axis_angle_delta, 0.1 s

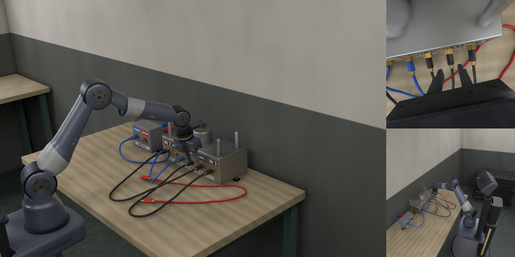R 621 -217 99, 26 0 -97, -1 -100 0, 36. Base. Camera -657 -1455 938, 67 64 -36, 67 -74 -6

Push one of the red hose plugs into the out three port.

position: -3.3 0.6 0.8; rotation: 0.00 0.00 1.00 16.5
base: 0.0 0.0 0.0
